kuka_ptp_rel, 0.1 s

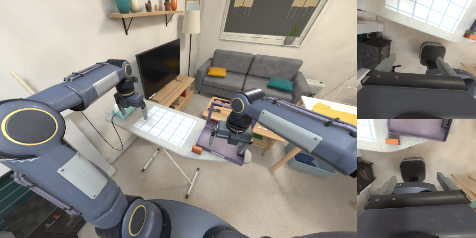R joints -27 12 7 99 -18 81 38, 365 -93 1134, 0 0 -100, 0 -100 0, 110. L joints 4 8 -2 83 -20 87 -5, 418 349 1159, 0 0 -100, 0 -100 0, 110. Torso joints 535. Base. Camera 50 22 1553, 70 19 -69, 26 -96 0

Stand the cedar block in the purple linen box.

R: PTP_REL {A1 0.01, A2 -0.08, A3 0.00, A4 0.06, A5 0.01, A6 -0.01, A7 -0.01}
L: PTP_REL {A1 -0.03, A2 -0.06, A3 0.02, A4 0.06, A5 -0.02, A6 0.01, A7 0.05}
SET_base({forward 12.4, left 28.1, turn_left -1.16})
